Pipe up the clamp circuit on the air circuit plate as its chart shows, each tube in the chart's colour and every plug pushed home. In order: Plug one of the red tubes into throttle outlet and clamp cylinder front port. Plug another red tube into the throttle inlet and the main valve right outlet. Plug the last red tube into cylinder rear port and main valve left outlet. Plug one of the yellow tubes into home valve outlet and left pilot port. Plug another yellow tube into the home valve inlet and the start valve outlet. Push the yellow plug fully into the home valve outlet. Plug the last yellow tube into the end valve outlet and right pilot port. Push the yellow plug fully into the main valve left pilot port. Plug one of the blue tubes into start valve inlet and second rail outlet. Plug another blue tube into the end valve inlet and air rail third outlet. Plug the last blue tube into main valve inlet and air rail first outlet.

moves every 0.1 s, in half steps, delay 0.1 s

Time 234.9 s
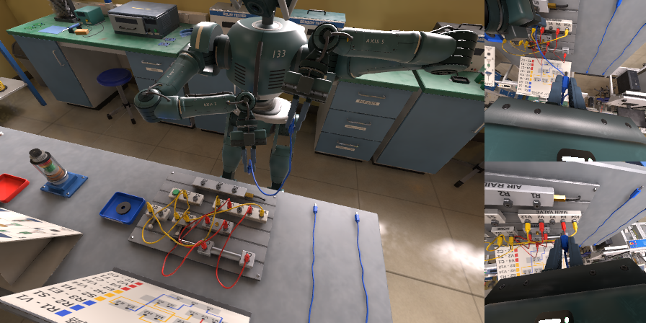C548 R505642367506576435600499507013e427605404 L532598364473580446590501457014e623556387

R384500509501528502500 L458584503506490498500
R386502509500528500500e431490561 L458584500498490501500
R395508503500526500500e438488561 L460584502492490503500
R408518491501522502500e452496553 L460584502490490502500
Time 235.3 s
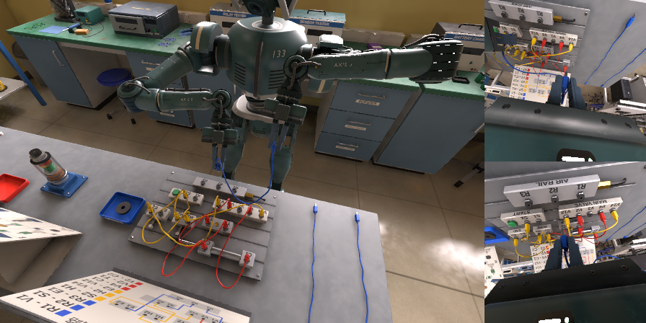C548 R479642369491576436599499485013e410604417 L523618364479582447593501464014e607557376

R433536471501514502500e472506537 L460582502490490502500
R458550454500508500500 L461576500490490502500
R477554450 L471556501492492503500
R488550455 L483536500
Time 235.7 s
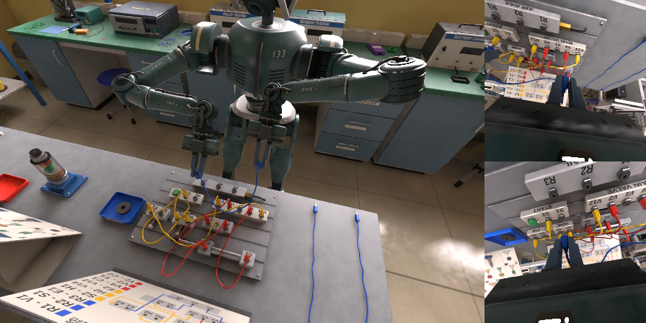C548 R464650364483576438596500474013e404605425 L514636365482577439596500472014e587564367

R493534469 L493518500500498500500
R497522482
R500510493
R500502497
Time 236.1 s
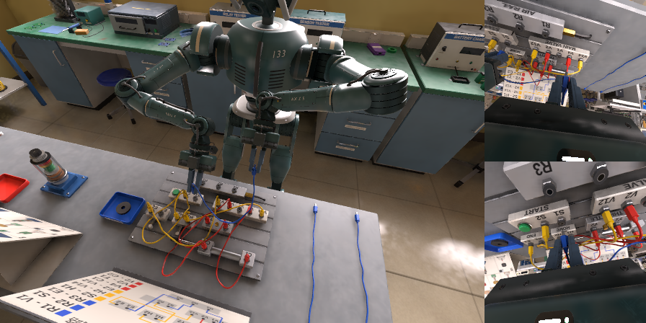C548 R461658356483576438596500473013e405609425 L512641365483576438597500474014e581568365

hold
hold
R500504500498500501500
R500508500
R501512502498500501500
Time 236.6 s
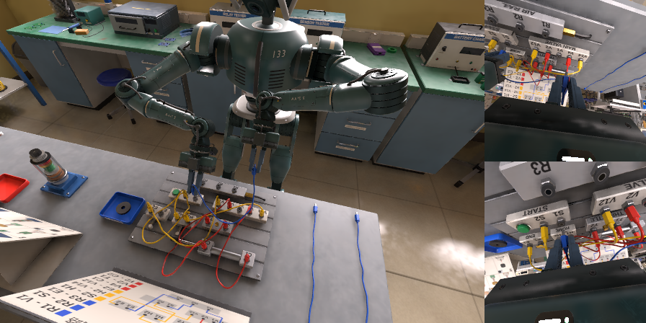C548 R461659356483576437596500474013e405609425 L512641365483576438596500474014e581568365

R501514502
R500514500497500500500
R500514500
R500510500
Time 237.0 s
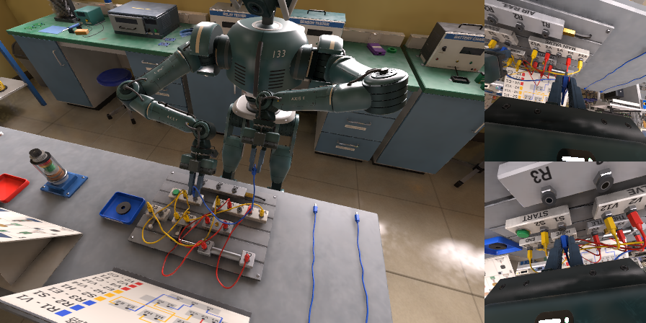C548 R461662356483575436596500474013e405611426 L512641365483576438596500474014e581568365

R500508500
hold
hold
L500500500
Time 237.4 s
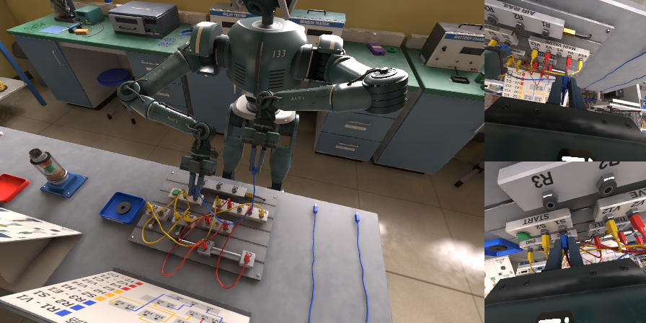C548 R461663356482575436596500473013e405612426 L512641365483576438596500474014e581568365

hold
R502504499
R502508499
R502512499
R500518500
R501522502e502502499
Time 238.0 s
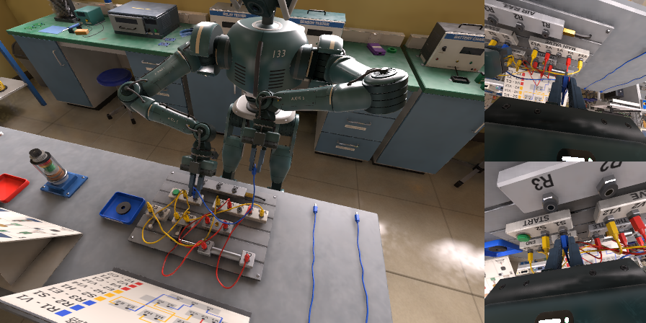C548 R461664356482574435596500473013e406612426 L512641365483576438596500474014e581568365

R501524502
R501524502
R501514502
R502508499
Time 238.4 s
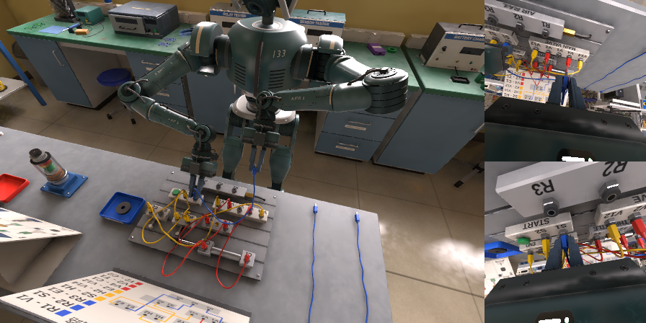C548 R461665356482574435596500473013e406612426 L512641365483576437596500474014e581568365

R502502499
R502498499
hold
hold
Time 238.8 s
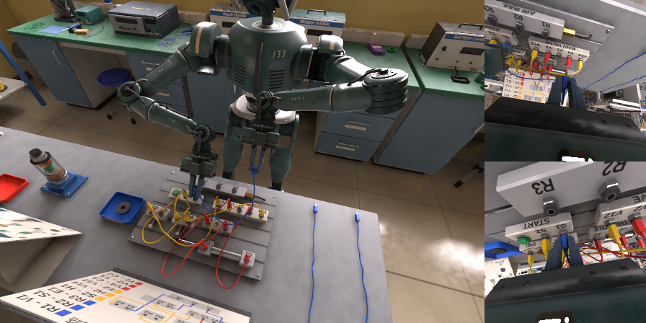C548 R461665356483575436596500473013e406612426 L512641365483576438596500474014e581568365

R502496499500500500510
hold
hold
hold
R500498503
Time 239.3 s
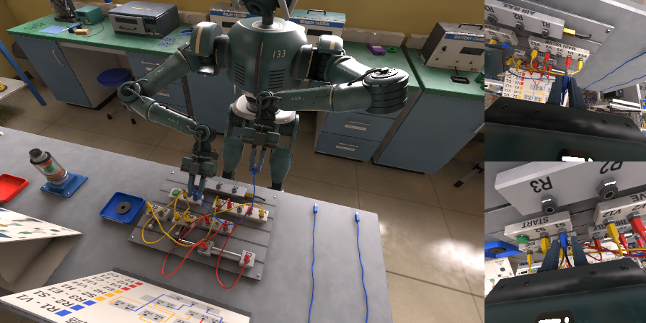C548 R462664356483575436596500473023e406612425 L512641365483576438596500474014e582568365

R501492509
R505478521
R509462533504500499500
R510450542510500498500
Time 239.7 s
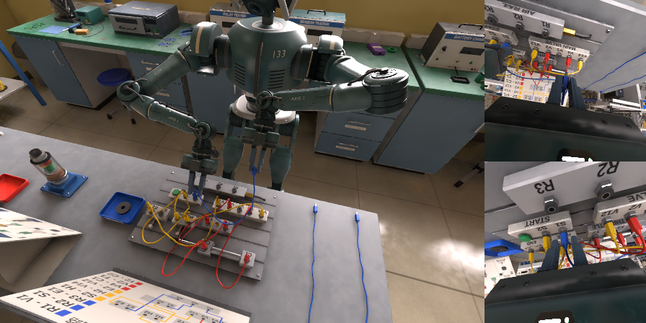C548 R462662358483575436596500474023e405611426 L512641365483576438596500474014e582568365

R509442547517500496500
R500442552521500495517e485458506 L494502502e487496502
R484450553521500495500 L483508507
R465460554518500495500 L462516515
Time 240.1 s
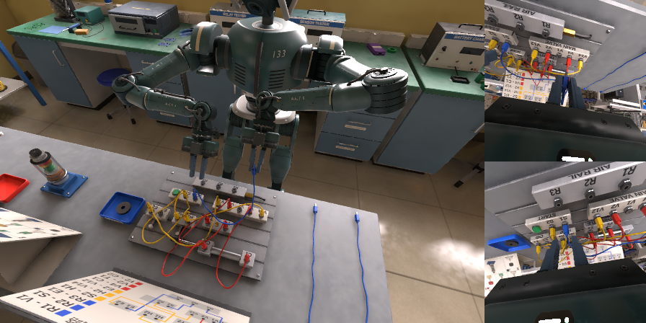C548 R464650369485582445596500474029e402604427 L511641365483576438597500474014e581568365

R446470555517500496500 L439524521
R433478554518500495500 L425532526e408528501
R430480554521500495500 L419536530e401530509
R435480553521500495500 L422536528e412534513
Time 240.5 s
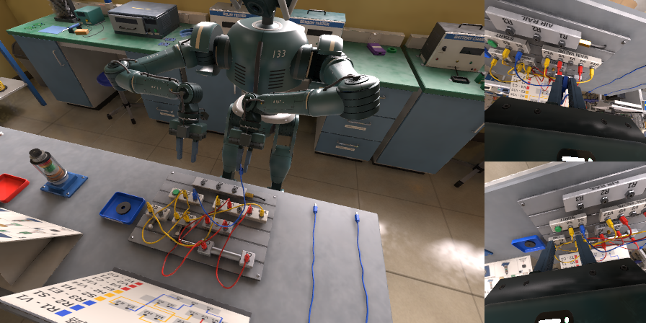C548 R453643381488589456596500474040e394598441 L499646369483576437597500474014e565572365

R440480550518500495500 L429536521e426534516
R447484542517500496500 L444538508
R462488529510500498500 L466536490
R480494517507500500500 L483532483
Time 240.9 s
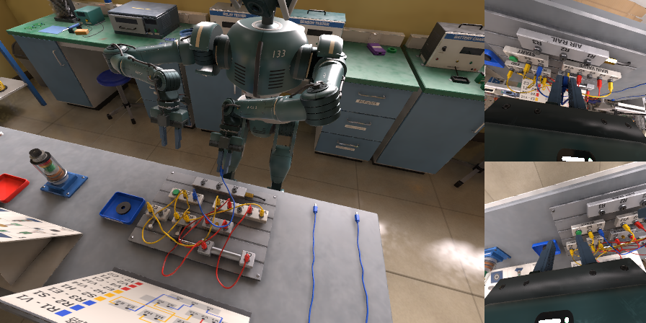C548 R439638392492595469597500474040e388592459 L483654374483576437597500474014e548580368

L493522483
L498514490
hold
hold
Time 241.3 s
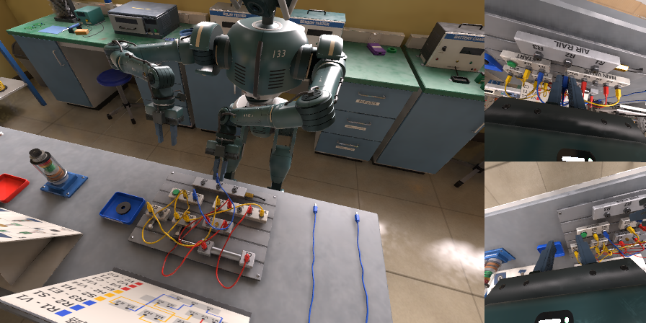C548 R437637394492596472597500474040e388591462 L481660371483576437596500474014e547583368

hold
hold
L500504500497500500500
L498508501
L500512503497500500500
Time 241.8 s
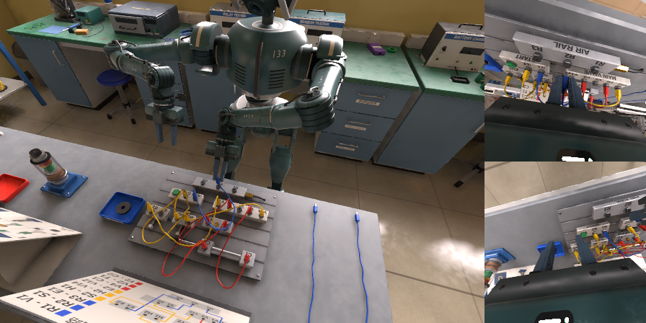C548 R437637394492596472597500474040e388591461 L481661371483575437596500473014e547584368

L500514503
L500514500
L500512500
L500510500
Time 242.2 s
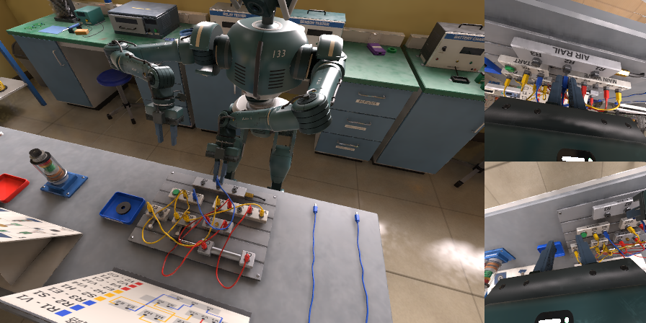C548 R437637394492596472597500474040e388591461 L481663371483575436596499474014e546586368

L500510500
L499506498500500500500
hold
hold
L499508498
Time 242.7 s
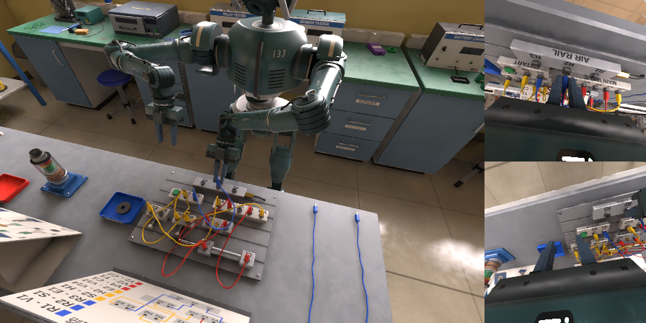C548 R437637394492596472597500474040e388591461 L481664371483574435596499474014e545587369

L500512500e496504501
L500516500e495502503
L500522500
L500524500
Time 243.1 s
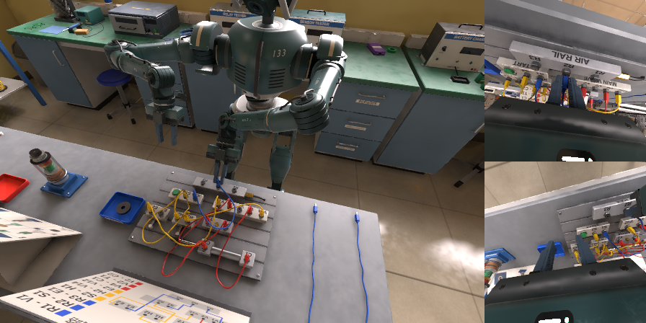C548 R437637394492596472597500474040e388591461 L481665371483574435596499474014e544587369

L500520500
L500514500
L500510500
L500504500
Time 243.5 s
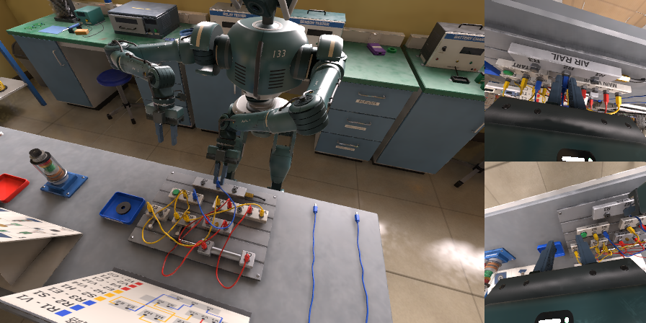C548 R437637394492596472597500474040e388591461 L481666371483573434596499474014e544588369

L499500498
L499498498
hold
hold
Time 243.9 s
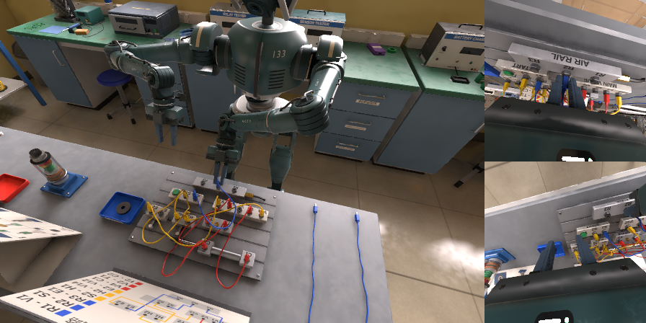C548 R437637394492596472597500474040e388592461 L481666371483575436596499473014e545587369

L500498500498500501510
hold
L500500500500500500500
hold
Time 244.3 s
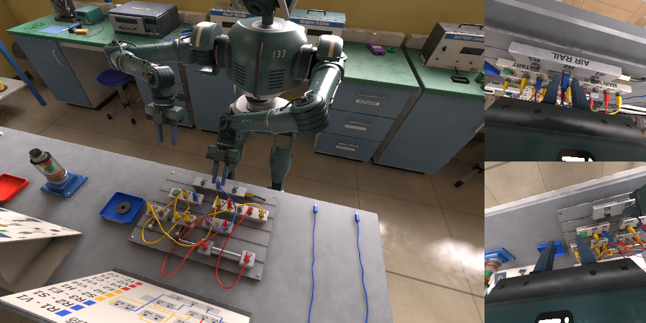C548 R437637394492596472597500474040e388591461 L481666371483574435596499474024e545587369

L501496504
L502490510
L507474520502500499500
L510456535506500498500
L513442540515500497500e517464496
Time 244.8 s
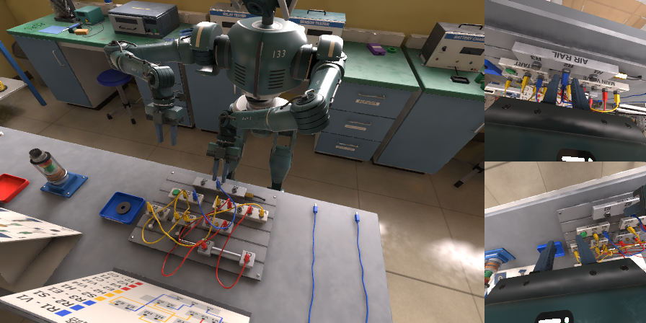C548 R437637394492596472597500474040e388592461 L481663373483575436596499474024e545586369

L520436539524500495500e527458493
L534442530530500494513
L554462514533500491500
L570480499536498489500
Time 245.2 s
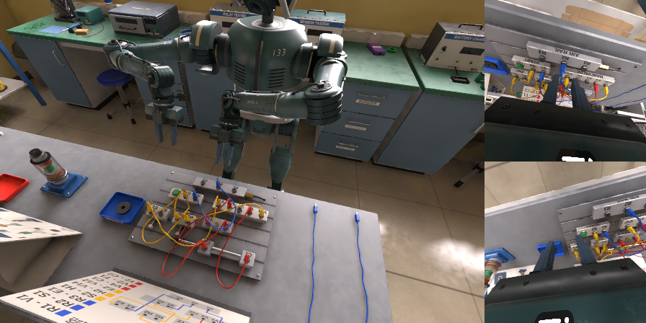C548 R437637394492596472597500474040e388591462 L486649382486585449596500474029e552578367

L578490489537498491500
L583494486536500492500
L586496486536500492500
L584494484537498491500
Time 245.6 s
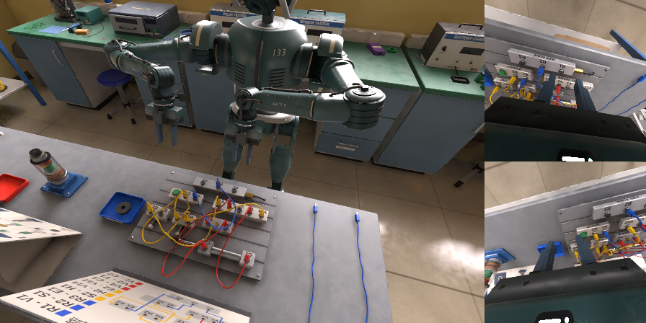C548 R437637394492596472597500474040e388591462 L503646380493596474597501474037e575578363

L583494486536498489500
L583494486536500489500
L584492484536500489500e582508523
L584490484536498492500e573504527
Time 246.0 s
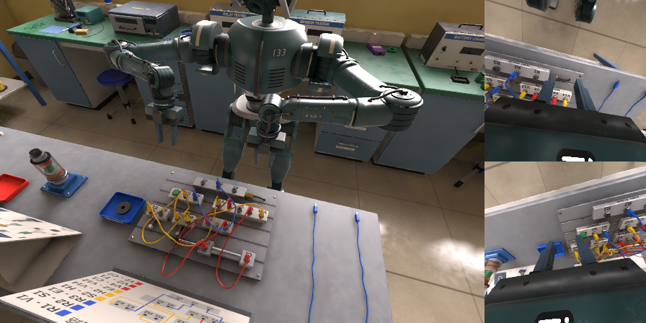C548 R437637394492596472597500474040e388591462 L522645377500600503597501475037e597580366

L583490486535498490500
L581498482536500489500
L575510474537500491500
L567522467535500490500
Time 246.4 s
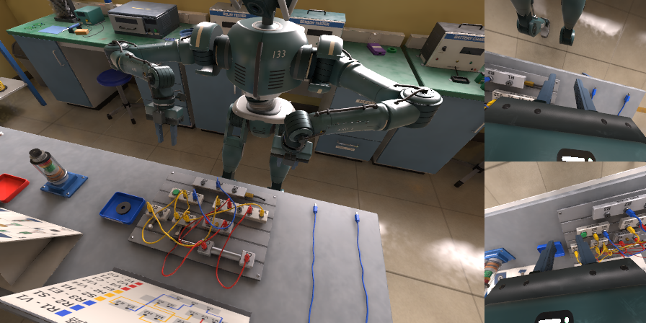C548 R437637394492596472597500474040e388592461 L541643373506595530597501476037e611583371

L562534459535500490500
L558540454536500489500
L557542452535500490500
L554544455533500491500e468528486
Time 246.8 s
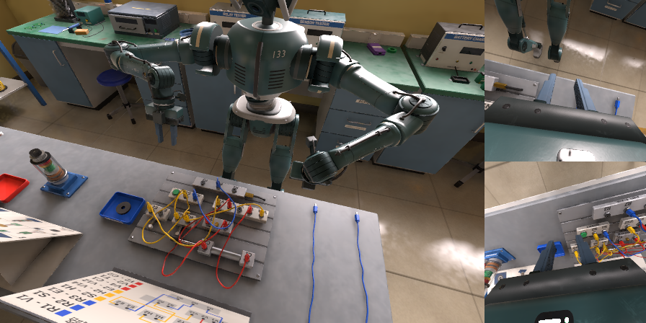C548 R437637394492596472597500474040e388592461 L555650364512582556597501477037e612589372

L549546458530500491500e455526481
L535550470523500494500e456522482
L521556481512500496500e461524486
L510550490505500497500e473524492
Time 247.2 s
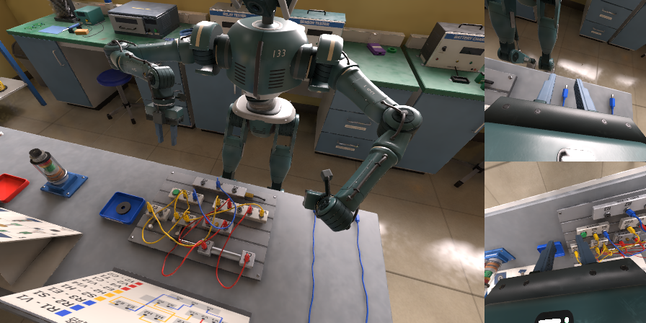C548 R437638394492596472597500474040e388591461 L566660356516566573598501478037e604595368

L502538496
L500524500
hold
hold
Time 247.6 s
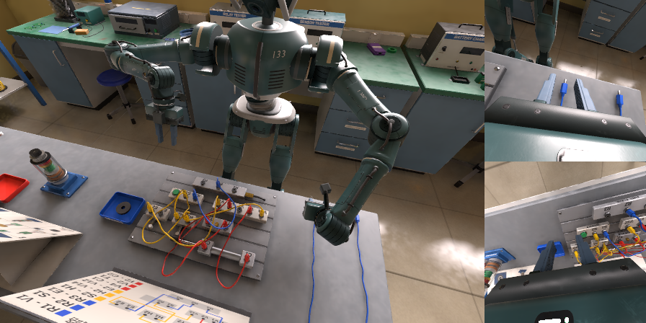C548 R437637394492596472597500474040e388592461 L567669355517564575598500478037e600599367

hold
L500506497500500500487
L502514499500502500500
L503522500
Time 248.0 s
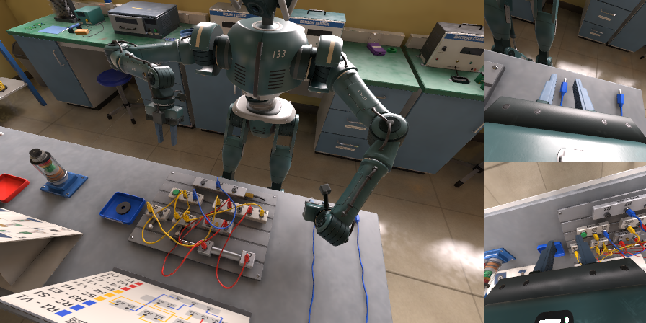C548 R437637394492596472597500474040e388592461 L567670354517564575598500478028e599600367

L504528499
L503528498500502500500
L502524499
L500516500
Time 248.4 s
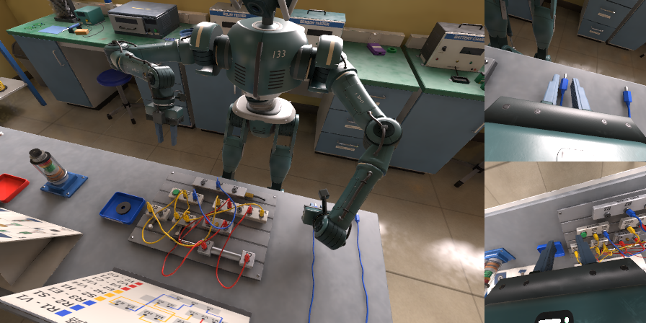C548 R437637394492596472597500474040e388592461 L568675354518564575597500477024e597603367

L500510500
L500506500
hold
hold
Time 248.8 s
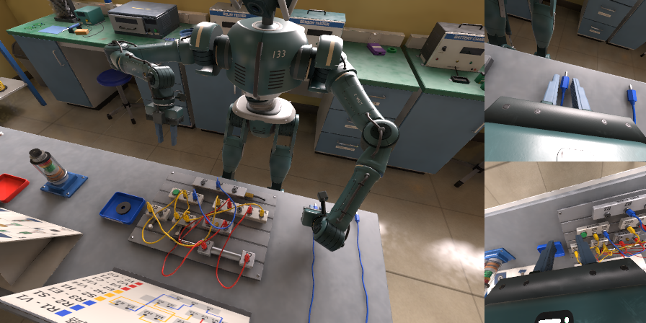C548 R437637394492596472597500474040e388592461 L568677354518564575597500476024e596605367

L500500500499500498477
hold
hold
hold
hold
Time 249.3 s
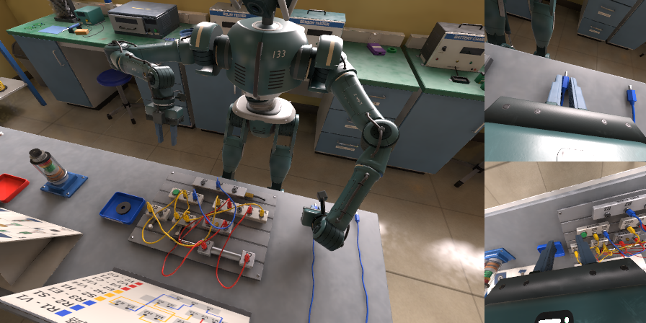C548 R437637394492596472597500474040e388592461 L568677354518564574597499476014e596605367

hold
L500486500
L500472500498500501500
L500454503493502505500
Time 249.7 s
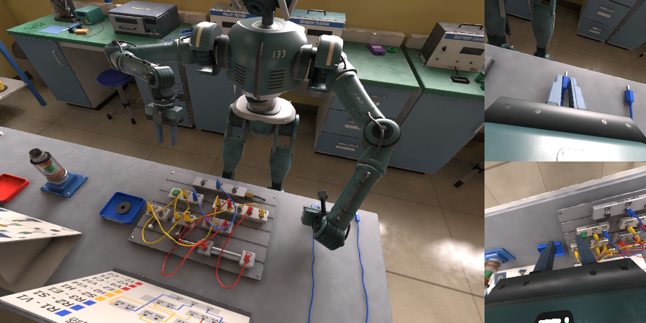C548 R437637394492596472597500474040e388592461 L568675354518565574597499476014e597604367

L502440506486504508500e547446508
L502434506478504511500e563438519
L503436508472506512500
L503436508469506515500
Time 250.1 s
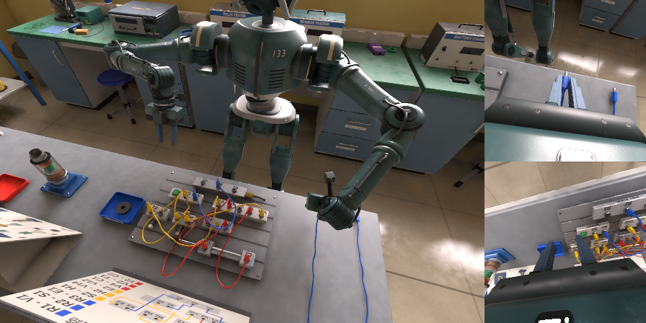C548 R437637394492596472597500474040e388591461 L568662355516575564596502473014e607594369

R502500499500500500516 L502434506469506515500
R513500498499498498500 L502436506469506515500
R530500494499496498500 L500436507467506516500
R552498488499492498500 L503436508469508515500
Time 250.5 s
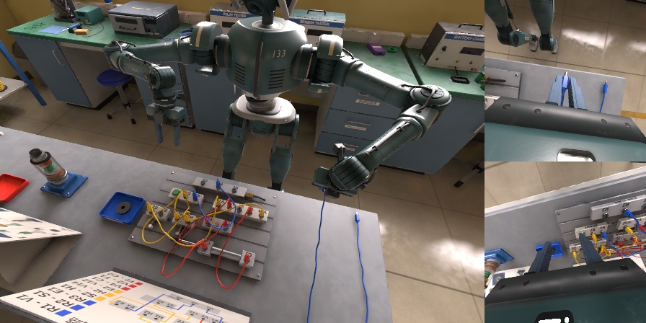C548 R439638394493596472597499475056e388592461 L569648357509590542594506468014e622585377

R573500483499486498500 L502434506468508513500
R587500481498484497500e525506414 L502434506468506513500
R591500480496484498500e529504413 L502434506467506516500e539480548
R590500478492484499500e537506413 L500432507467508516500e537484545
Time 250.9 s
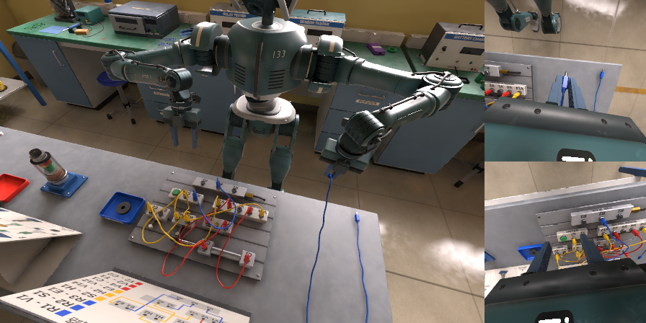C548 R455638390498595470599498485056e391593446 L569633358500598517592507461014e632581387

R590500478489484498500 L500432507469508515500
R589500481487486499500 L502434506469506515500
R591500480487486499500 L501432504469506515500
R591500480487484499500 L499430506469506515500
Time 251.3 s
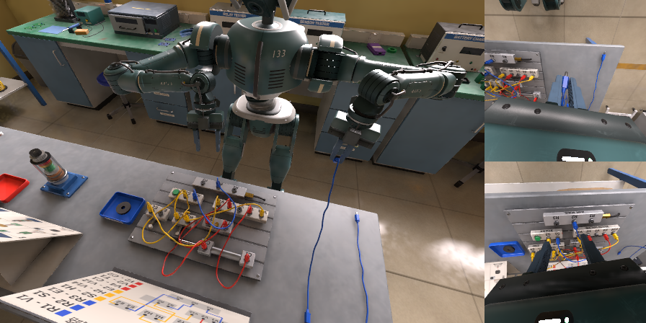C548 R476638385502592462600497497056e401595426 L569618359488599492588507454014e640579398

R589500481487484499500 L499428506466506514500
R589500481489484498500e567504438 L500428503466508514500
R591500480490484497500e568502444 L498426501469508515500
R591498480492484499500e569502449 L497426500472506512500
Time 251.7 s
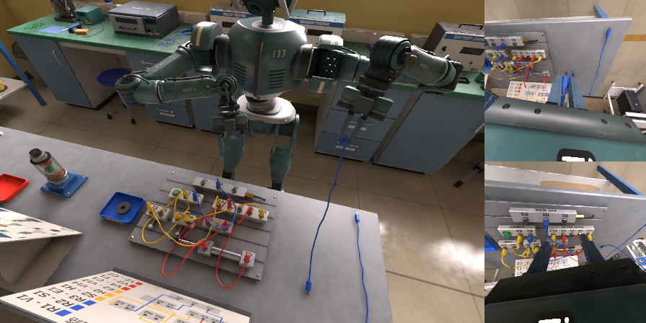C548 R496638380508589455599496509056e416597411 L569601360476592469585504448014e645580406

R589498481492484499500e571500455 L498428497474506511500
R589500481492484499500e573502461 L498438497480504509500
R589500481490484500500e573500465 L498446497486502508500
R591500480490484497500e575500471 L498452497489502505500
